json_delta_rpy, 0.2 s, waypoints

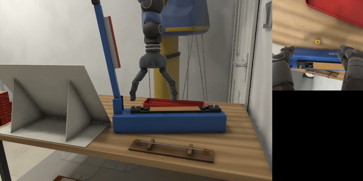R 266 -894 102, 6 -11 -99, 86 52 -1, 144, tips 0 -84 177, 15 82 179, -15 82 178. Base. Camera 693 -1597 356, -57 78 -27, 81 58 -4

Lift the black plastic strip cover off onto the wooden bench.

{"arm": {"position": {"x": 12.4, "y": 2.1, "z": 24.4}, "rotation": {"roll": 0.5, "pitch": 0.0, "yaw": -4.5}, "grip": 0.84, "thumb": {"thumb_x": 0.0, "thumb_y": 9.0, "thumb_z": -1.0}, "index": {"index_x": 0.0, "index_y": -10.0, "index_z": -1.0}, "middle": {"middle_x": 0.0, "middle_y": -11.0, "middle_z": -1.0}}}
